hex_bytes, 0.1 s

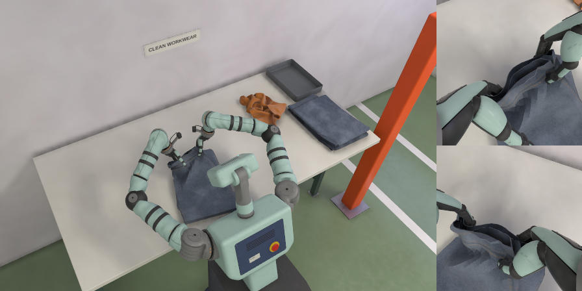R -53 1434 1209, -11 72 -68, -27 64 72, 19, tips 15 30 103, 17 72 108, 3 52 107. L -126 1437 1150, 66 61 -44, 24 -73 -64, 81, tips 12 10 103, 18 -86 104, 4 -90 105. Base. Camera 1554, 2 75 66, 100 -3 0

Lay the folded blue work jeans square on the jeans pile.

800800800800800800F288008008008008008008008008007FF8097FA800800800000800800800802823804800800800800800800
